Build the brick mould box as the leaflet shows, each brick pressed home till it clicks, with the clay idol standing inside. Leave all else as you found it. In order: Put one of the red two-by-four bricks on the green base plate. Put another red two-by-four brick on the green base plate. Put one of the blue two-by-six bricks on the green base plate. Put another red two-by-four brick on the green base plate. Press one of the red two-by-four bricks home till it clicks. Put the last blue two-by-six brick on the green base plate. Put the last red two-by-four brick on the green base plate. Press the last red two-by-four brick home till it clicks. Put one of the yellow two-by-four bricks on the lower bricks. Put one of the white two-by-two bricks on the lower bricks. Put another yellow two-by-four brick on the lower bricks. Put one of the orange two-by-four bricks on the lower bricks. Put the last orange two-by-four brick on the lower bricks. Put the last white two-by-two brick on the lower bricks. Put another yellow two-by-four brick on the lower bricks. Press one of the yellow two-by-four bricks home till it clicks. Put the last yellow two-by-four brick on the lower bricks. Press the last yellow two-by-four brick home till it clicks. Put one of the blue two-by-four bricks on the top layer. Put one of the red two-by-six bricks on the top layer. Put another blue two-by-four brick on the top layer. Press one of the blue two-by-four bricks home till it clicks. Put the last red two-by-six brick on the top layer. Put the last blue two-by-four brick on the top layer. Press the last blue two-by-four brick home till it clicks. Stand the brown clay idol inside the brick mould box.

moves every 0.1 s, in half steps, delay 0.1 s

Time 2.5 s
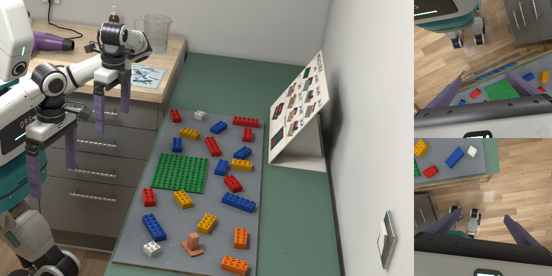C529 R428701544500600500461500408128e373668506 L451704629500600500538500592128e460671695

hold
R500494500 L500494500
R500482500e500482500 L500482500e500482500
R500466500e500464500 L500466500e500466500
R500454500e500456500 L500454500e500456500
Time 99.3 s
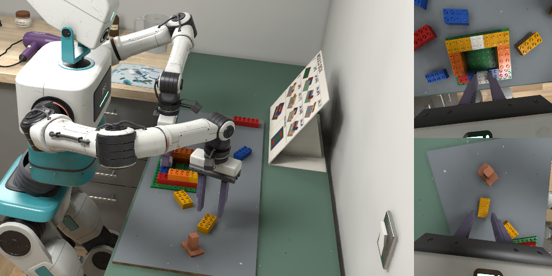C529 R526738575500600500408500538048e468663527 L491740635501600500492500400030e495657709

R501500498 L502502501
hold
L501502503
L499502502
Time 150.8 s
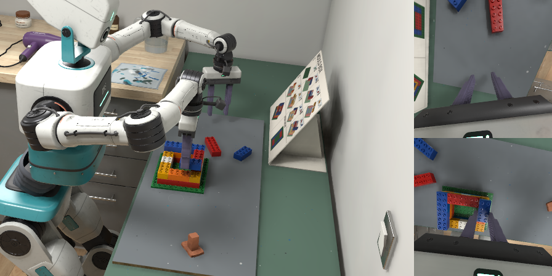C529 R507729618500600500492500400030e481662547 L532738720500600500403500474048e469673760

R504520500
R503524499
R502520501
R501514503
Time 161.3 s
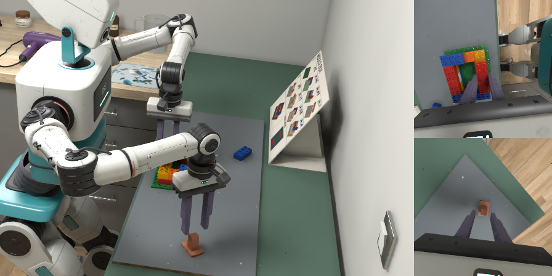C529 R515733548500600500413500450045e450671511 L492732635500600500400500508030e496658710

L501510503
L502506501
L502504501500498500500
L504506500
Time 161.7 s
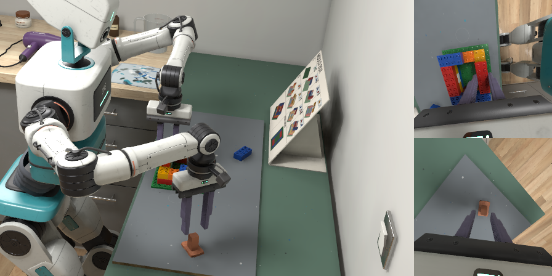C529 R515733548500600500413500450045e450671511 L492734635500600500400500508030e496659710

L504506500
L502508501
hold
L500508500
hold
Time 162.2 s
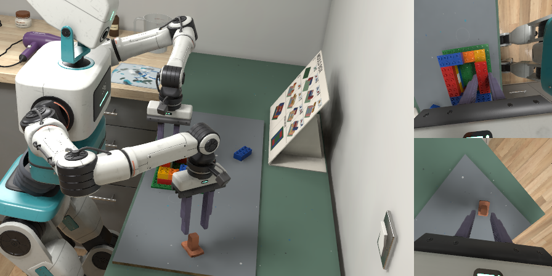C529 R515733548500600500413500450045e450671511 L492735635500600500400500508030e496660710

hold
L500518500
L500528500
L500536500
L500542500
hold
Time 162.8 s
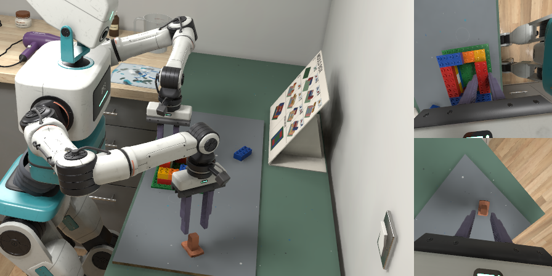C529 R515733548500600500413500450045e450671511 L492736635501600500400501507030e496660710

L500540500
hold
hold
L500520500
L500504500501500503511
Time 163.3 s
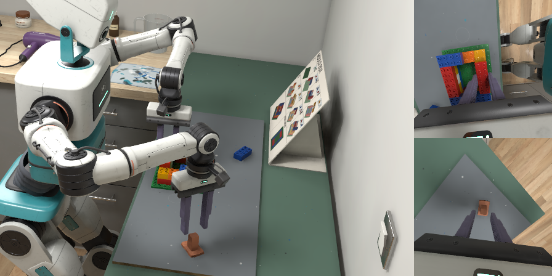C529 R515733548500600500413500450045e450671511 L492736635501600500400501507030e497660710

R503500499 L500500500
hold
hold
L500500500500500500500
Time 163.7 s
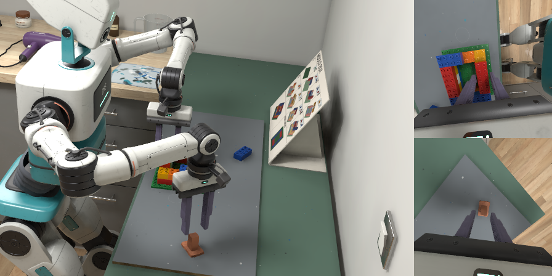C529 R515733548500600500413500450045e450671511 L492736635500600500400500507041e496661710

hold
hold
L507476504500502500507
L517456511500504500500
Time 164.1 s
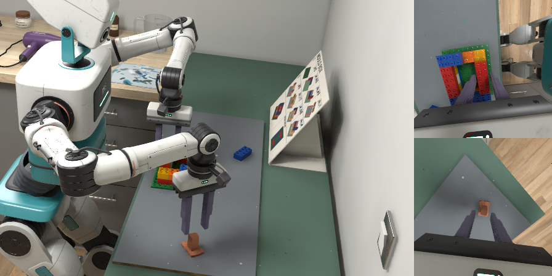C529 R515733548500600500413500450045e450671511 L492735635500600500400500508041e497660710

L544460525500510500500
L574476540500518500500e492502537
L591488551500522500500
L592496552500524500500
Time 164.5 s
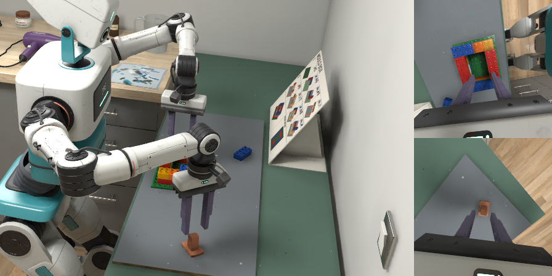C529 R515733548500600500413500450045e450671511 L504728642500600499402500517048e495659716

L592502552502524501500
L592506552503524499500
L592508552501522498500
L592512552501522498500
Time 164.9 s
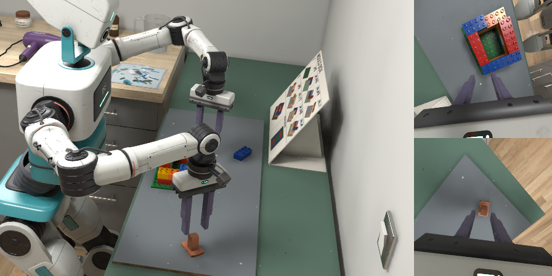C529 R515733548500600500413500450045e450671511 L525728654499600500406499535048e495664722

L593516550501524498500
L592520549501524498500
L588524548501522498500
L577530542499520497500
